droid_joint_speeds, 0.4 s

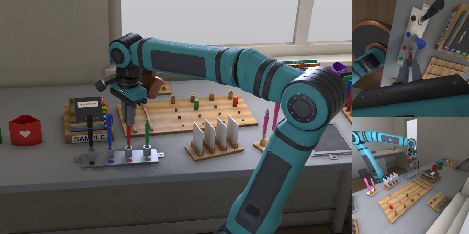R joints -63 -21 121 0 80 102, 232 339 135, -1 0 -100, 62 78 0, 10. Camera -1189 -23 1047, 84 13 -52, 17 -98 3

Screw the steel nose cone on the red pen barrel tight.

[-0.01, 0.00, 0.00, -0.01, 0.00, 2.05, 1.00]
